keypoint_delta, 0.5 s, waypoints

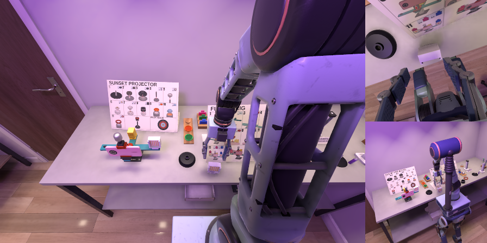R 141 557 337, -2 99 -17, 100 0 -10, 72. Base. Head 0 46. Camera 695, 0 72 70, 100 0 0

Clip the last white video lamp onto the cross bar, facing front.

R509568493501499497502499500
